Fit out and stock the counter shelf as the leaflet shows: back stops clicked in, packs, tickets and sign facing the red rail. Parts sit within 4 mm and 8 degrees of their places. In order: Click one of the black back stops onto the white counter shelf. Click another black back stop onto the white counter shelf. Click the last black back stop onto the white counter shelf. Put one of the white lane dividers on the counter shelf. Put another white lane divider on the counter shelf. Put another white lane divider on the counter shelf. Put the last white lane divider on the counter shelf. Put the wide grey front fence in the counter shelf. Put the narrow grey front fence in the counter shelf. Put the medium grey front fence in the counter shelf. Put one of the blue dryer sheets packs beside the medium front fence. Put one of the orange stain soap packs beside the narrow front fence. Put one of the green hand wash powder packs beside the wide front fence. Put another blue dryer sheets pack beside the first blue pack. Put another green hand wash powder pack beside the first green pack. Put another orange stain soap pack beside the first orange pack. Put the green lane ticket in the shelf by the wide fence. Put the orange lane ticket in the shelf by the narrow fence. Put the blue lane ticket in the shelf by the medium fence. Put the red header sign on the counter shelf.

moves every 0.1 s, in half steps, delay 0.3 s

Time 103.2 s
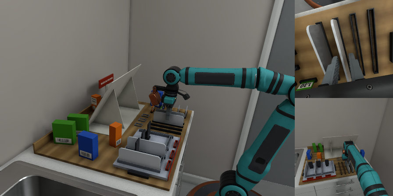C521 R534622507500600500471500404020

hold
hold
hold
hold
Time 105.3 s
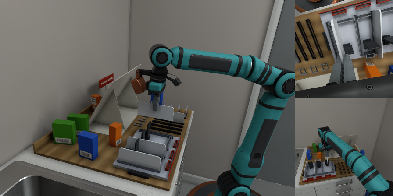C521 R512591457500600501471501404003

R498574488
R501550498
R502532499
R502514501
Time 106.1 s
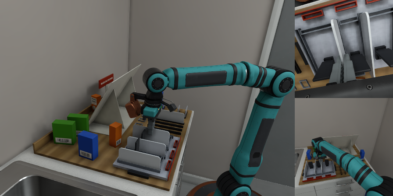C521 R510612448500600500471500404003

R502514501
R502522501
R502526499
R502522499
R502514499
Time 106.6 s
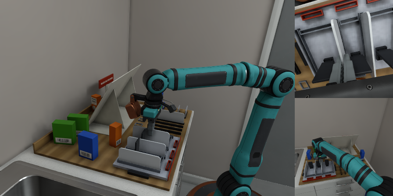C521 R510614448500600500471500404003

hold
R502500501
hold
hold
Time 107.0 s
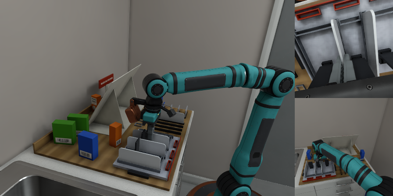C521 R510618448500600500471500404003

R502500501500500500515
hold
hold
R502496499
R502488499
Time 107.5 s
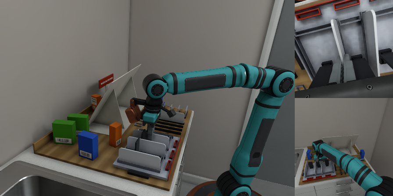C521 R510618448500600500471500404018

R502472499
R503450503
R507426508
R520430530
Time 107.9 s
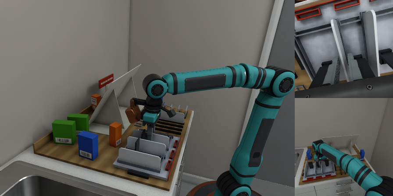C521 R510617448500600500471500404018

R538458562
R553490592500500500504
R560506615
R558512627
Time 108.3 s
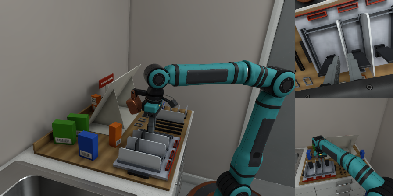C521 R512606451500600500471500404018

R555512632
R553510632
R552508635
R549506633
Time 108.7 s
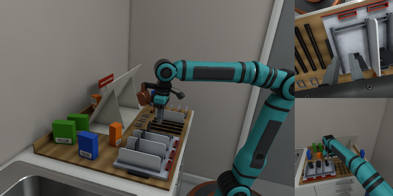C521 R522607473500600499471499404022

R544504629
R538502616
R530502597
R522506573
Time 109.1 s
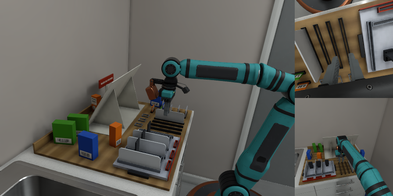C521 R532608497500600499471499404022

R515508548
R510508526
hold
hold
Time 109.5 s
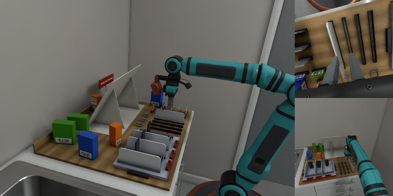C521 R537609514500600499470499404022

hold
R500512500
R499528498
R501546498
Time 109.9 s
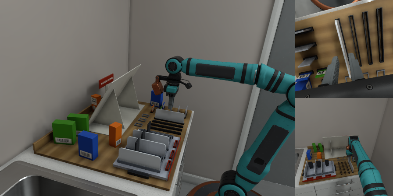C521 R537610516500600500471500404022

R502550499
R502542499
R502528499
R502514499
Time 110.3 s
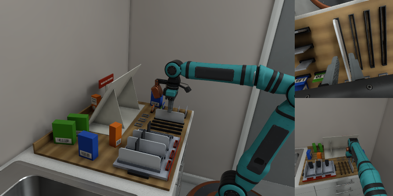C521 R537619516500600500471500404022

hold
hold
R502496499500500500478
hold
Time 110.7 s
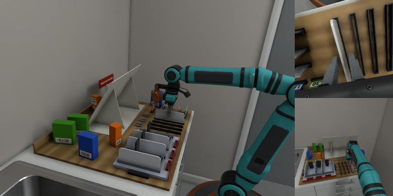C521 R537622516500600500471500404022

hold
hold
hold
hold
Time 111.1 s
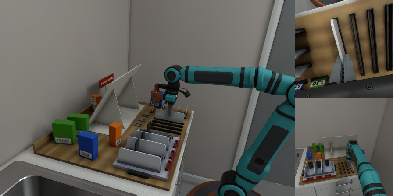C521 R537622516500600500471500404003

hold
hold
R502484499
R499470496
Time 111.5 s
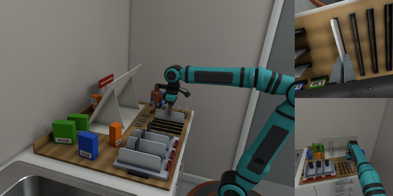C521 R537622516500600500471500404003

R489458478
R477458453
R463470421
R454486397
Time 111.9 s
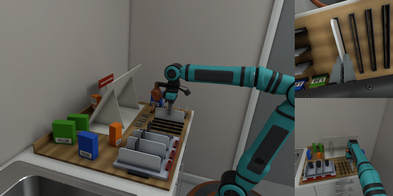C521 R536617515500600500471500404003

R450496386
R450498384
R453494389
R458488398
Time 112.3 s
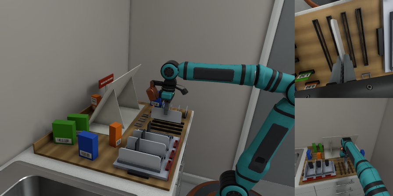C521 R527614495501600501471501404003

R468484416
R476486434
R485494457
R490502476
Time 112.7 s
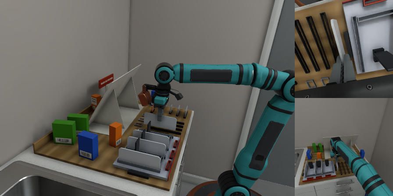C521 R519612477500600501471501404003

hold
hold
R502498499
hold
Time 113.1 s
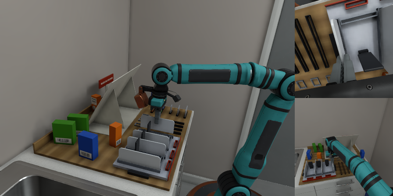C521 R517612473500600500471500404003

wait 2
R502506499
R502514501
R502522501
R502526501
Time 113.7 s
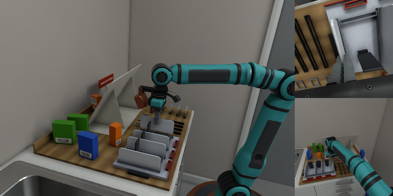C521 R517612473500600500471500404003

R502522499
R502514499
hold
hold
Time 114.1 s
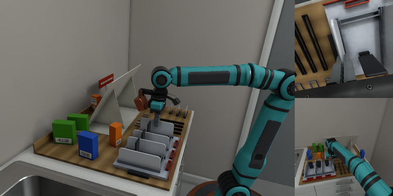C521 R517617473500600500471500404003

R502500499
hold
hold
R502500499500500500515
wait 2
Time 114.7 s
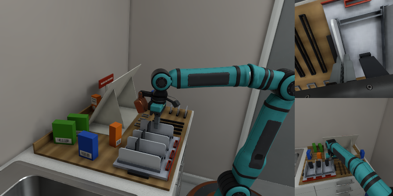C521 R517618473500600500471500404003

hold
R502488501
R502474501
R504446501500496500500
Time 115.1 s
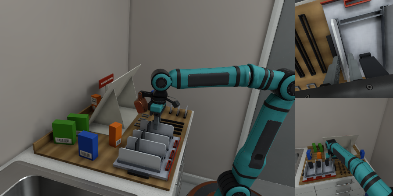C521 R517618473500600500471500404018

R507412504500488500500
R520402517500478500500
R540414539500466500500
R558450563500454500504
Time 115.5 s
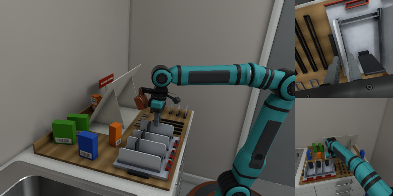C521 R518607473500600500475500403018

R568486580500444500500
R570514590500438500500
R567526593502434500500
R562530593502432500500
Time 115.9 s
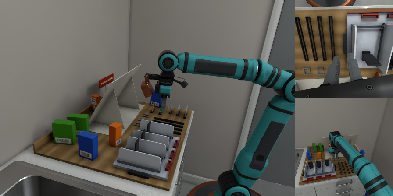C521 R527599483500600500501500400022

R559532593502430500500
R557530594500430500500
R557530594501430498500
R557528597503432499500
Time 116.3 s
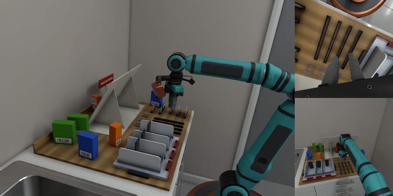C521 R538604501500600500543500410022

R559528599503434500500
R562524599503438500500
R565522597502444499500
R562516588502454499500
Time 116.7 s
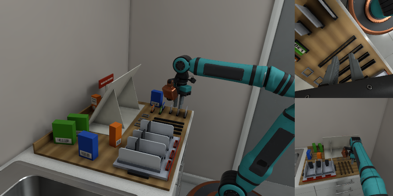C521 R549609519500600500578500437022

R557512574502466499500
R546510554502476499500
R530510534502486499500
R516510518
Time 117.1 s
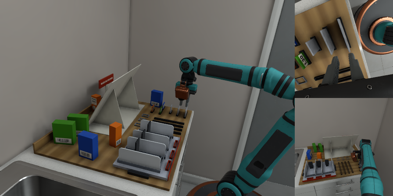C521 R561613536499600500594501467022

hold
hold
R502498501
hold
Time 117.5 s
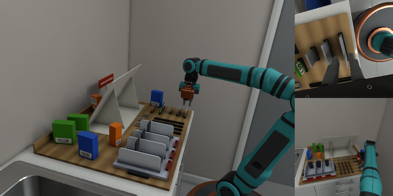C521 R564615539500600500596501471022

hold
R500512500
R500526500
R502540501
R502544501
R502536499
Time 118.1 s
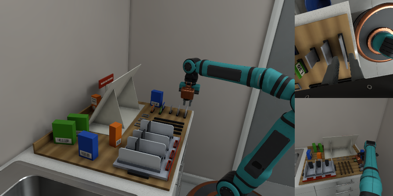C521 R564616540500600500596500471022

R502524499
R502512499
hold
R502498499
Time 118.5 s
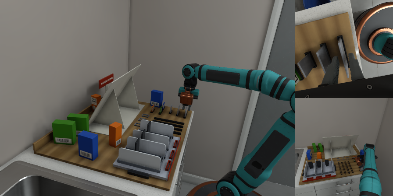C521 R564624540500600500596500471022

R502498499500500500478
hold
R502498499
hold
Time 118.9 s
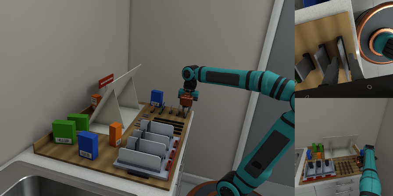C521 R564625540500600500596500471020

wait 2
R502482499
R500464492
R487448464
R472444431
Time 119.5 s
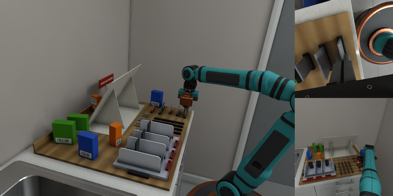C521 R564624540500600500596500471003

R461442401
R456442386
R453446381
R453452383
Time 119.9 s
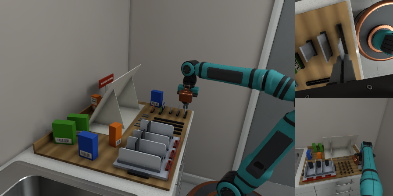C521 R559614529500600501596500471003

R455458382
R457460381
R457462379
R457464379
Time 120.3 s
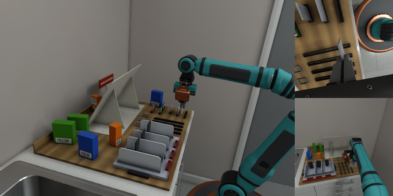C521 R550605507500600502596500471003

R456468378
R455470376
R455476374
R455486376
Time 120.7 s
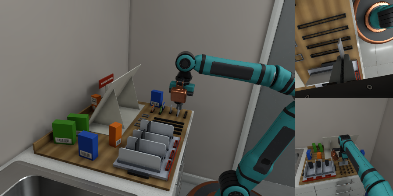C521 R541598482500600501596501471003

R460510389
R468548418
R480578450
R492588475
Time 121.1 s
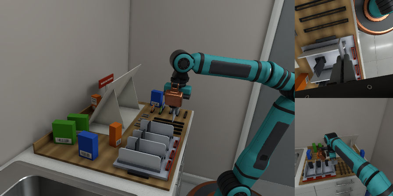C521 R534596462500600501596500471003

R500576492
R502554499
R502532499
R502514499
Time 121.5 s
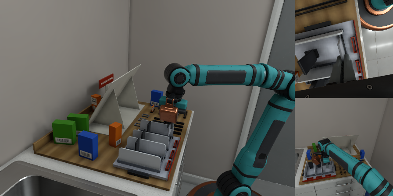C521 R531611455500600501596500471003

hold
hold
hold
R502504501
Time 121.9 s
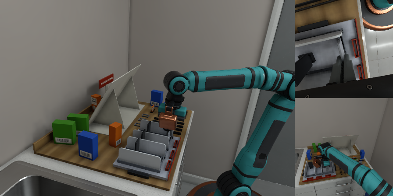C521 R531615455500600500596500471003

R502514501
R502522501
R502524499
R502520499
R502514499
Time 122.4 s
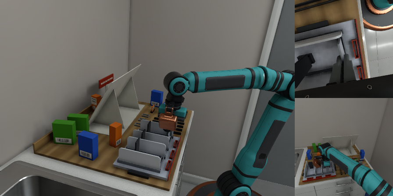C521 R531617455500600500596500471003

hold
hold
hold
R502500501500500500514
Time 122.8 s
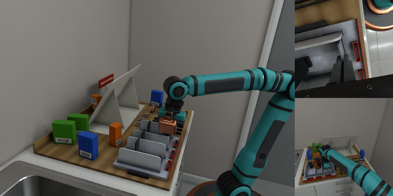C521 R531621455500600500596500471003

hold
R500498500
hold
R502488499
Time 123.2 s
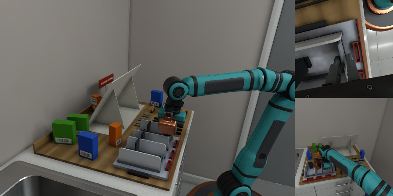C521 R531621455500600500596500471017

R502472501
R503448510
R502426529
R504422560
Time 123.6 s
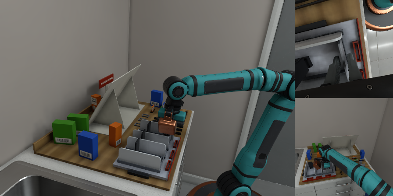C521 R531619455500600500596500471017

R507434596
R510454622500500500505
R513472636
R516486641
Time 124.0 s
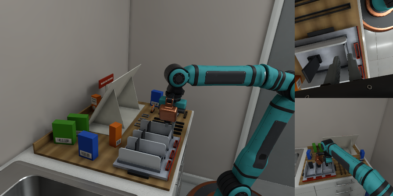C521 R531606465500600500596500471017

R519496643
R521500642
R522502642
R525502643
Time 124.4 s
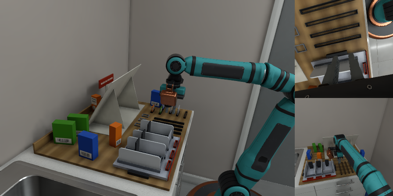C521 R534602491500600499596500471022

R525502643
R524500639
R524498633
R522498619
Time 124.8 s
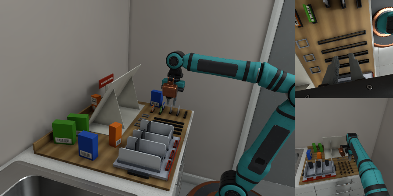C521 R538603517499600499596500471022

R518498601
R515502575
R511504549
R508506525
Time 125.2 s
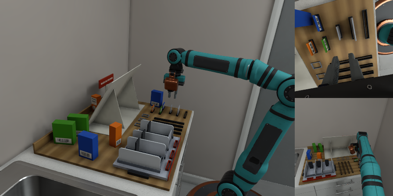C521 R541603540499600499596500471022

R503504510
hold
hold
hold
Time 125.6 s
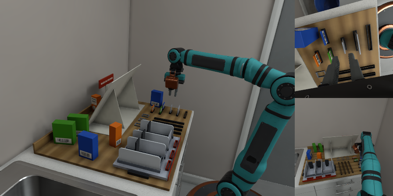C521 R542604547500600500596500471022

R501514498
R501532498
R501558498
R502574499
R502578499
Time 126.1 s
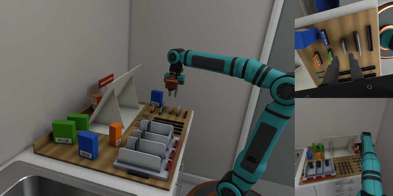C521 R542606546500600500596500471022

R502568499
R503548497
R503530497
R502512499500500500500
